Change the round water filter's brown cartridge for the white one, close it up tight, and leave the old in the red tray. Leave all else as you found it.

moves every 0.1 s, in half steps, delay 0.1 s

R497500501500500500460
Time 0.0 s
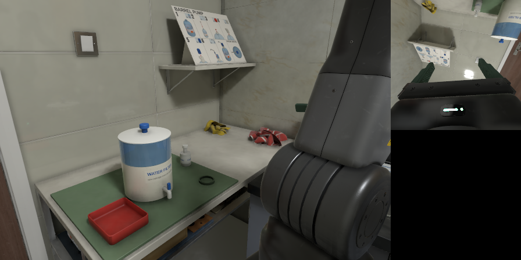C517 R577523410439512579426526439110e570436338

R486500500505496493460
R467500502510490485460
R454502503516484480500
R447502503519480476469
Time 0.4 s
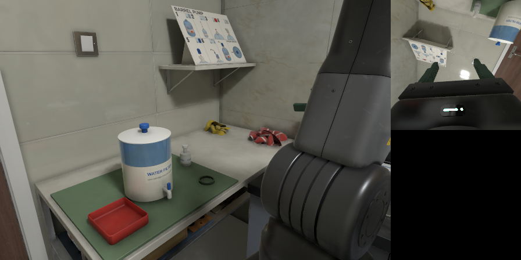C517 R571524411435512575433537436070e568436339

R446502504518480474500
R444502503518482474500
R446504501520482475500
R447504503520480475500
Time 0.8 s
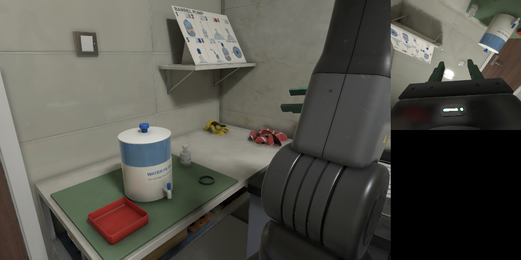C517 R561524411429515568449555434056e565435340

R447504503520480475500
R447504503520480475500
R447504503520480475500
R446504504518480474500
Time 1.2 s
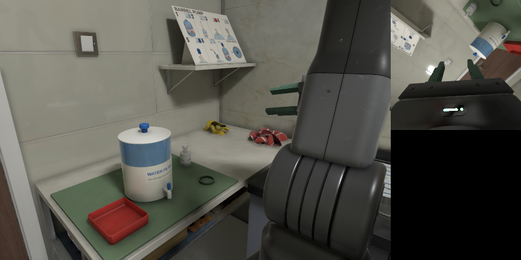C517 R549526413422521559474575439056e559434340

R447504503518480474500
R449504504520482475500
R449504504520482475500
R449504504520480475500
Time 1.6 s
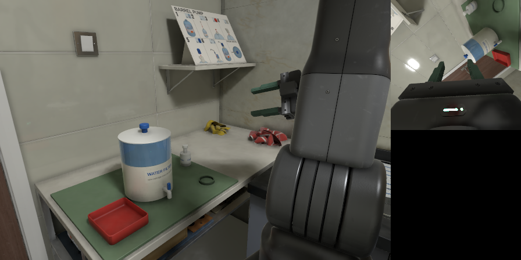C517 R538527414419529551498585448056e554433338

R450504502520480475500
R450506502518482474500
R450504502518482474500
R449504504520480475500
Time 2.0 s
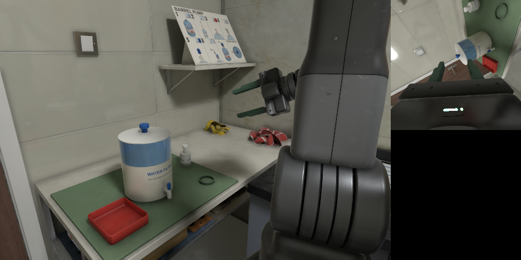C517 R527528415419539543522590462056e549432335

R451506505519480476500
R452506503520482475500
R452504503520482475500
R452504503518480474500
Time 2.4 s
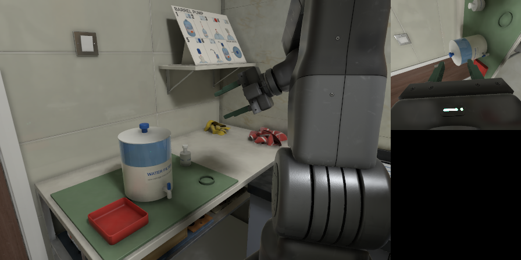C517 R516529416421548538543588480056e545432332

R452504506518480474500
R452506506520482475500
R452506503520482475500
R452504503520480475500
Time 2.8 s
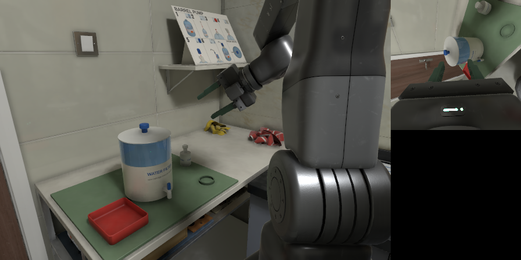C517 R506531417426558534562579499056e543432329

R453504504520480475500
R454504507520482475500
R452504506519482476500
R452504506519482476500
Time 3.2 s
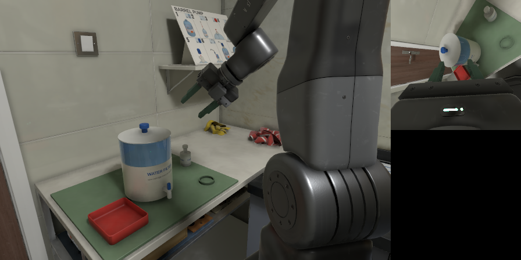C517 R495531419433567533574564520056e541431328

R454504507520482475500
R455504505520480475500
R455504505518480474500
R454504507520482475500
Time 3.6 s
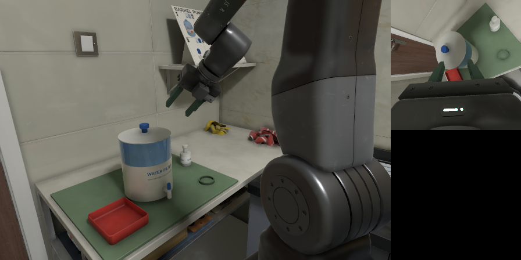C517 R487532420441573533580548537056e540432329

R454504507520482475500
R454504507520482475500
R454504507520480475500
R454504507520480475500
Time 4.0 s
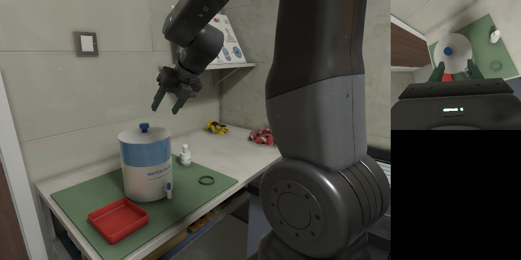C517 R475534422452580537580522556056e535432332

R455502508519482476500
R455502508519482476500
R459502506514486483500
R468500505507494493500
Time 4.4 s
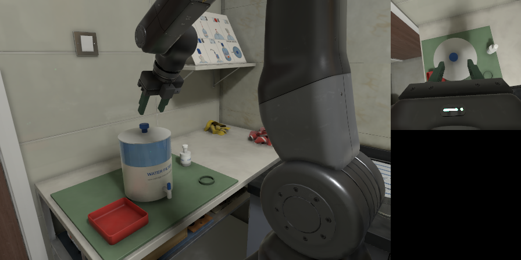C517 R465534424461582542574501567056e529433335

R482500502
hold
hold
hold
hold
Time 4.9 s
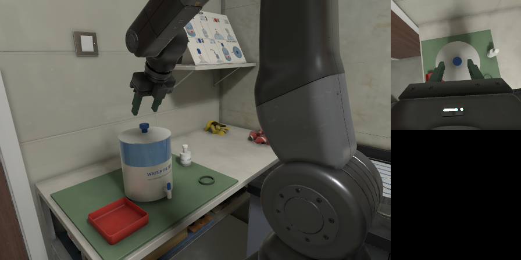C517 R463534425461582542574500568056e527434336

hold
R503498499
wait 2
R501502498
R501514503
R497528508
R494538513
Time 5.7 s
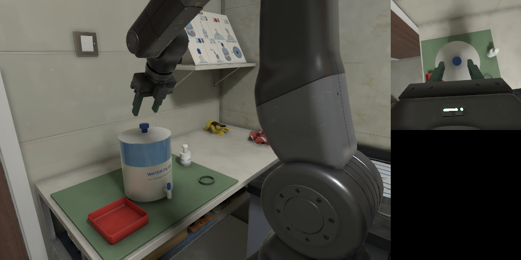C517 R463536425461582542574500568056e525434338

R491542513
R491540513
R492534509
R494524505
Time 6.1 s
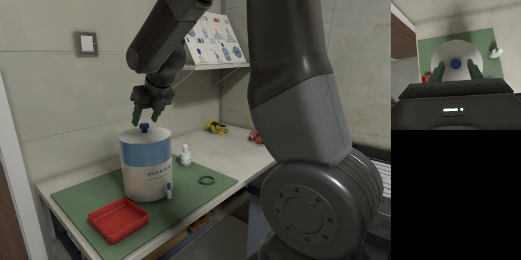C517 R461545428461582542574500568056e519437345

R495518504
R499508502
R500502500
hold
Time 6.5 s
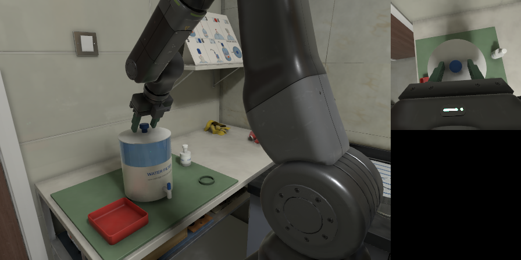C517 R460549429461582542574500567056e517437346

R501500498500500500460
R503498499500500500460
R503498499500500500460
hold
R501500498500500500460
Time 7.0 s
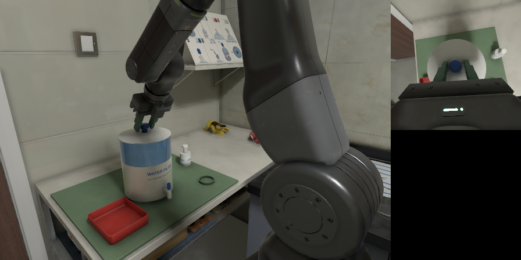C517 R460549429461582542574500567029e518437346

hold
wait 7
R501482498
R500464500
R504450508500502500500
